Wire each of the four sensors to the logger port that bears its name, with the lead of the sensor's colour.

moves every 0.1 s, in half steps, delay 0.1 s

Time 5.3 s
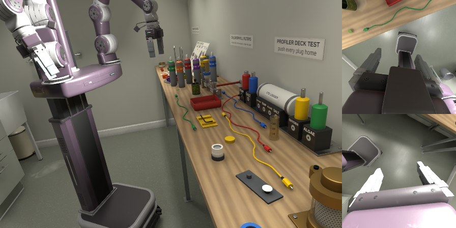C522 R402530437534594495556475421094e375437496 L482537551499600500460500408094e430440571

hold
B502499504
B509497515
R500500500 B518494529
B527491543
R510502494 L509502495 B534488554
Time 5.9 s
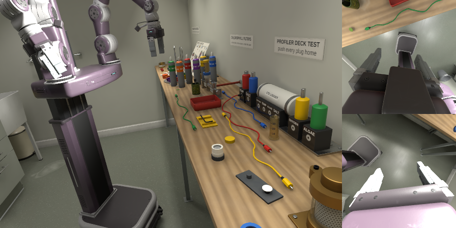C522 R414530435534594497562475425094e384437491 L485537555499600500468499405094e434440570

L506500496 B540487563
B544486570
B546486573
B545486573
B543487570
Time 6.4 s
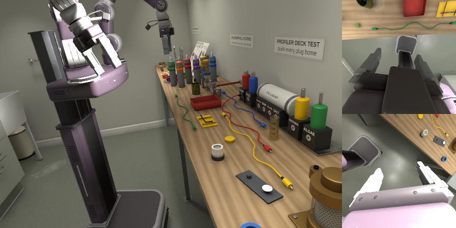C522 R466530432533594507580476446094e416437479 L500537567499600500496500400094e443440568

B540488564
B534489554
B527491543
B518494530
B509497516
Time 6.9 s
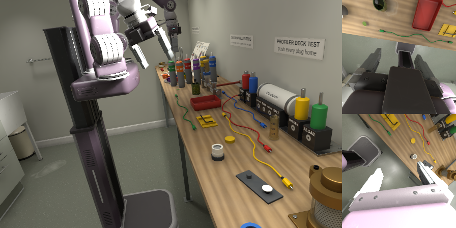C522 R495531438531594512588476460094e440437476 L506537577499600500512500401094e451440569

hold
hold
hold
hold
hold
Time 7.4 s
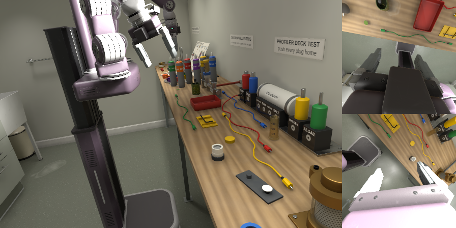C522 R495530439532594512588475460094e441437476 L505537578499600499513500401094e451440569

hold
hold
hold
R507506499502506501460
R518516495502514501460
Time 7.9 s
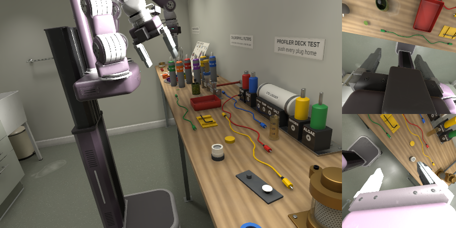C522 R495531439532594512588476458073e442437475 L505537578499600499513500401094e451440569

R528524494504524502460
R535530493506532501472
R538532492508536502500
R536532491509538500500
R536530491507538499500
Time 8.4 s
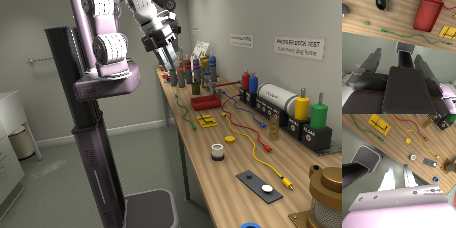C522 R505539437533594509572481434026e450437466 L506537578499600499513500401094e451440569

R538530492507538499500
R538532492508538497500
R538532492508538497500
R538530492508538497500
R538530490506538496500
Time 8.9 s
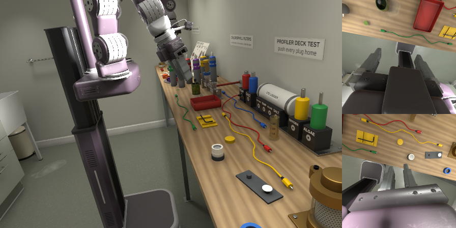C522 R515548434536593504545487412026e461440459 L506537578499600499513500401094e451440569

R538530490506538496500
R538530492507538495500
R538530492507538495500
R536530491507538495500
R537530489505538494500
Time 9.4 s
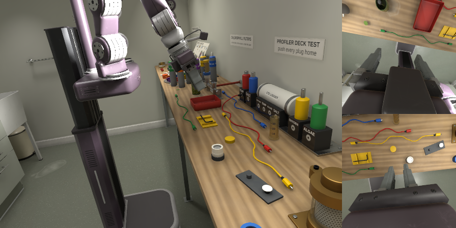C522 R526557432540592498511493401026e472446454 L506537578499600500513500401094e451440569

R538530490505538494500
R538530490504538493500
R537528489504538491500
R537528489504538491500
R537528489504538491500
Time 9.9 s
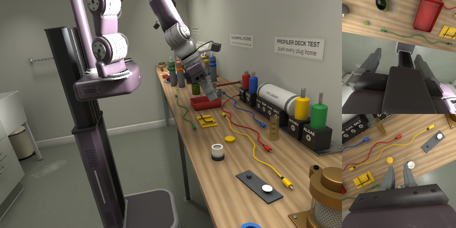C522 R536566429542590488476498403026e479456453 L506537578499600500513500401094e451440569

R537528489503538490500
R537528489502538492500
R537530489502538492500
R537530489503538490500
R537528489501538489500
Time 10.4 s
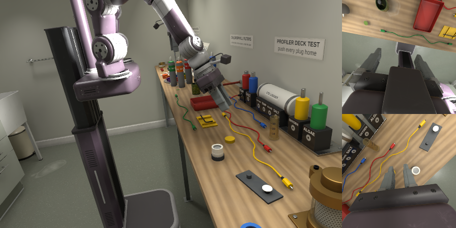C522 R546575426542587475444504418026e483470456 L506537578499600500513500401094e451440569

R537528489500538491500e519554512 Le502500501
R537528489498538490500e524552510 Le504500502
R535528488498538490500e524554510 Le502498501
R535530488498538490500e526556511 Le502498501
R535530488498538490500
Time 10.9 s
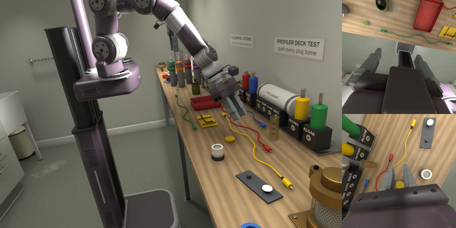C522 R556584423537584461419509442026e490484459 L506537578499600499513500401094e451440569

R535530488496538489500
R533530487496538489500
R532530489495536491500
R534532490495536491500
R539538488495532491500
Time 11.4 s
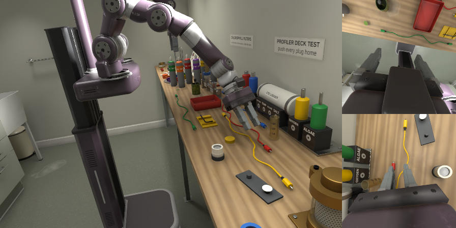C522 R566593419527580447405515473026e500500461 L506537578499600500513500401094e451440569

R539542488496524494500
R532536494497512496500
R520526496
R508510497499500497500
R503500499
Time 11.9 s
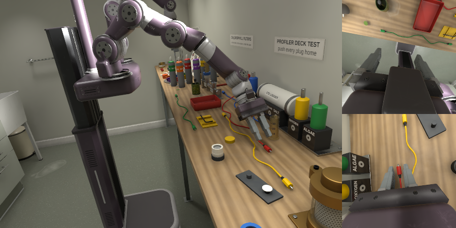C522 R573602417523579443403517484026e507512461 L506537578499600500513500401094e451440569

hold
hold
hold
hold
hold
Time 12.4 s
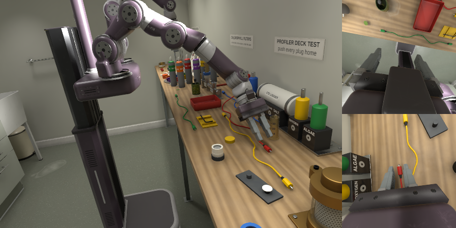C522 R573602418524579443403517484026e507512461 L506537578499600500513500401094e451440569

R496496500
hold
R497496501
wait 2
R501510503
R504522502
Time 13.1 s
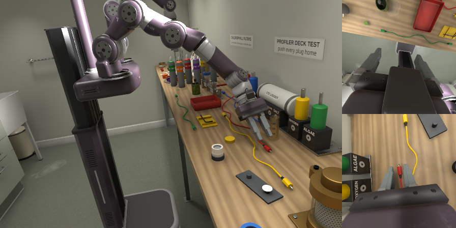C522 R573602418524579443403517484026e507513461 L506537578499600500513500401094e451440569

R505532503500502500500
R508534502
R505526503
R502514501499500502493
R496506500498500508500
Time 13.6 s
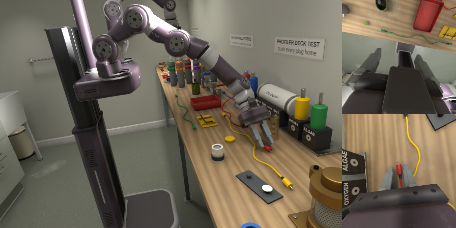C522 R575610418523579443403517485026e510520461 L506537578499600500513500401094e451440569

R491504500498498517500
R491502500496498522500
R489504499496500522500
hold
R496500500500500504500
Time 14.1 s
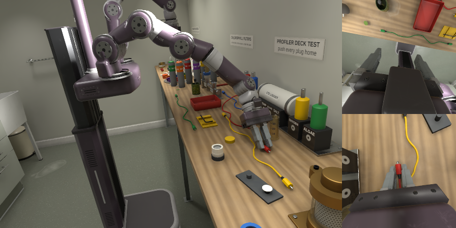C522 R573612418510580441401501484019e514523461 L506537578499600499513500401094e451440569

hold
R497496501500500500481
hold
hold
hold
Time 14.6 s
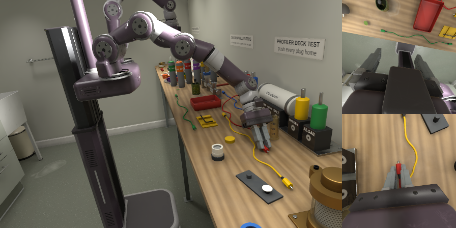C522 R573612418509580441401500484015e514523461 L506537578499600500513500401094e451440569

R498490499
R498478499
R497464501
R497452501
R499454502
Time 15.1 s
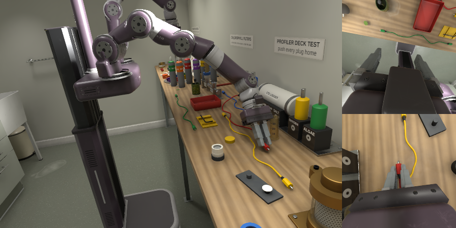C522 R573605418510580441401500484015e513517461 L506537578499600500513500401094e451440569

R497466501
R497480501
R498490499
hold
hold
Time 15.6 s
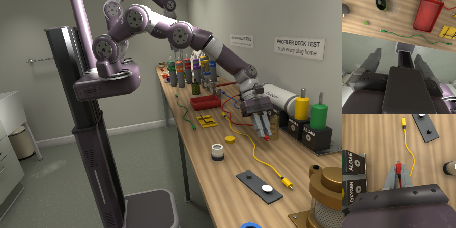C522 R573600418509580441401500484015e513513461 L506537578499600500513500401094e451440569

hold
R494480508500496500500
R490462515500488500500
R488444521500478500500
R486432524500468500500
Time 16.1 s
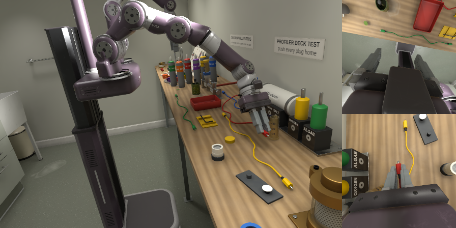C522 R572592421517580442404500472015e510504462 L506537578499600500513500401094e451440569

R483426530500464500500
R482426531499462502500
R483428534499462502500
R484430537502464501500
R483434543502464501500
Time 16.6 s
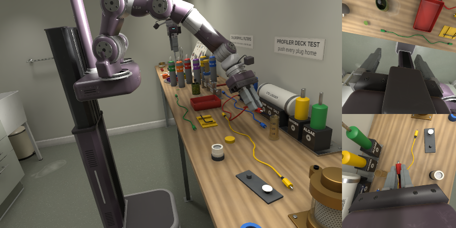C522 R568573430536579451419500441015e496483465 L506537578499600500513500401094e451440569

R482442549500462500500
R482470560499462502500
R487500567501462503500
R498528568502462501500
R508546564502462501500
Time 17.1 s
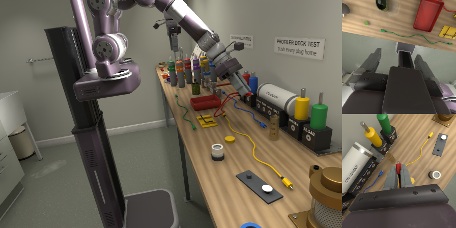C522 R565570445549580464442499419015e487476469 L506537578499600499513500401094e451440569

R519552561501462498500
R524552561501460498500
R526552560502460501500
R529548559503462499500
R532548558501462498500
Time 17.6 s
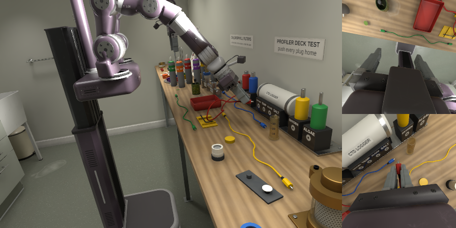C522 R572584461558580484473499404015e491488471 L506537578499600500513500401094e451440569

R533548559501462498500
R533548559501460498500
R534548557501462498500
R535546555501468498500
R533542552500476500500
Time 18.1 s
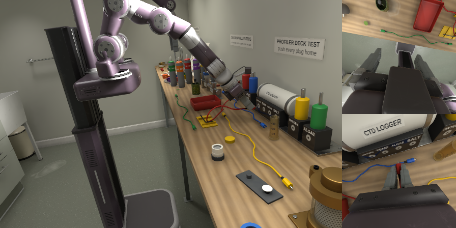C522 R582597476560580503506499400015e498502473 L506537578499600500513500401094e451440569

R523532538
R515520523501496498500
R506508510
hold
hold
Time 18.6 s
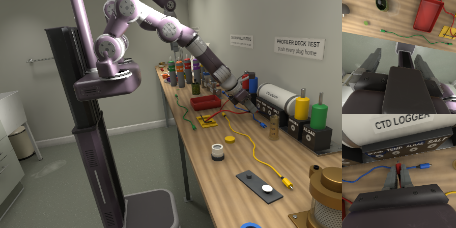C522 R586603482560580507512500401015e502507475 L506537578499600499513500401094e451440569

hold
hold
hold
hold
hold
R505496503500496500500
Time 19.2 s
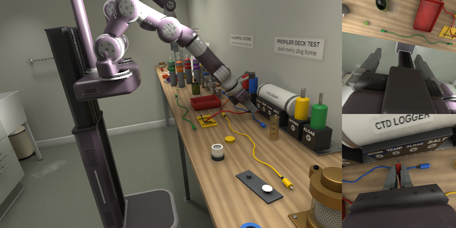C522 R586603482560580507512500401015e502507475 L506537578499600499513500401094e451440569

R515494505500492500500
R518496504
R519498503
R514498503
R511498501
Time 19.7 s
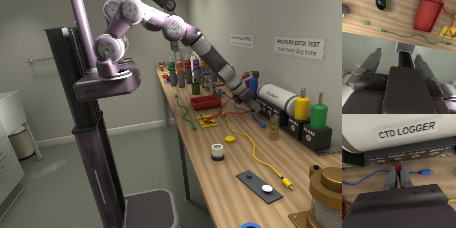C522 R591602483560580509516500401015e507507475 L506537578499600499513500401094e451440569

R511496501
R514496503
R519496503
R521496503
R525496503
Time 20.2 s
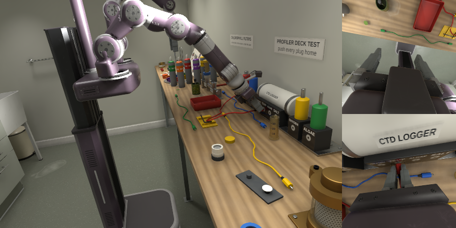C522 R593602483559581509515500401015e511506476 L505537578499600500513500401094e451440569

R530498503
hold
hold
R516496503
R508496502
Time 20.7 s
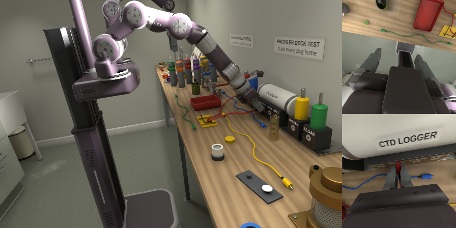C522 R594602483558581509515500401015e513506476 L505537578499600500513500401094e451440569

R502496501
R497496501
R496496500
hold
hold
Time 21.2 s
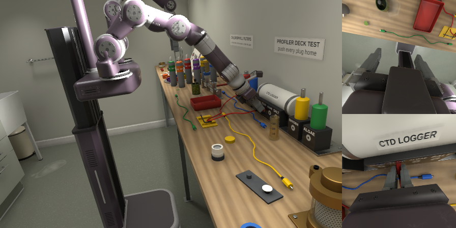C522 R594602483560580509515499401015e510507476 L506537578499600499513500401094e451440569

R497496501500498500510
R497496501500498500508
R497496501
R500496500501502498500
R496486500501504498500
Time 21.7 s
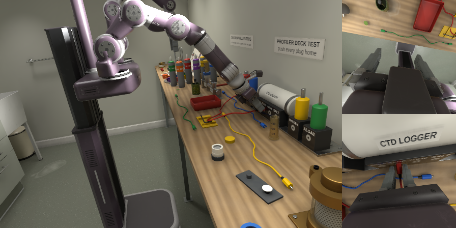C522 R594602483560580509516500401023e510507475 L506537578499600499513500401094e451440569

R490476497502508501500
R488474496504518500500
R489478495506528501500
R489480495509534500500
R490480493509536500500
